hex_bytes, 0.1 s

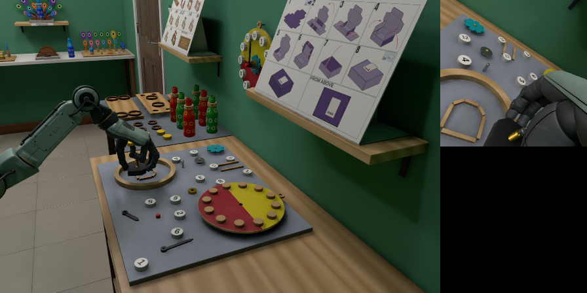R -255 522 990, 0 100 -1, 99 0 16, 51, tips 20 20 149, 31 90 150, 8 90 150, -13 51 67. Base. Camera 610, 1 42 91, 100 -2 0

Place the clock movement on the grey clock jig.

8BC85381D7EF7FE736B04800800800800800800800800800800800800800800800
